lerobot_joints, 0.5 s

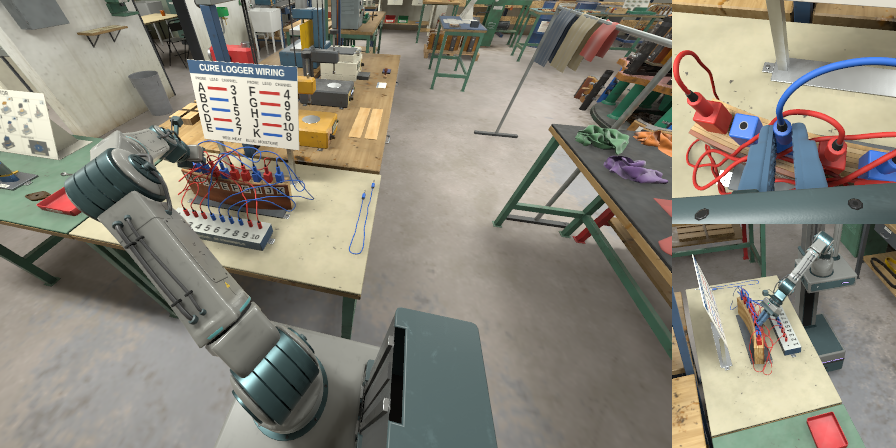R joints 24 50 -31 67 -5 28 42, 592 -566 194, 20 -69 -69, -96 -27 -2, 12. Torso joints 530. Base. Head -77 47. Camera -60 74 681, 15 -67 -73, -97 -22 0
{"j1.pos": 24.4, "j2.pos": 50.1, "j3.pos": -30.6, "j4.pos": 66.6, "j5.pos": -5.2, "j6.pos": 28.4, "j7.pos": 41.8, "grip.pos": 11, "t1.pos": 529.5, "forward.pos": 0.0, "left.pos": 0.0, "turn_left.pos": 0.0, "pan.pos": -77.0, "tilt.pos": 47.0}

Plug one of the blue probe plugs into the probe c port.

{"j1.pos": 24.6, "j2.pos": 50.6, "j3.pos": -30.2, "j4.pos": 66.6, "j5.pos": -4.9, "j6.pos": 28.7, "j7.pos": 41.6, "grip.pos": 0, "t1.pos": 528.8, "forward.pos": -0.2, "left.pos": -0.1, "turn_left.pos": 0.0, "pan.pos": -77.0, "tilt.pos": 47.0}
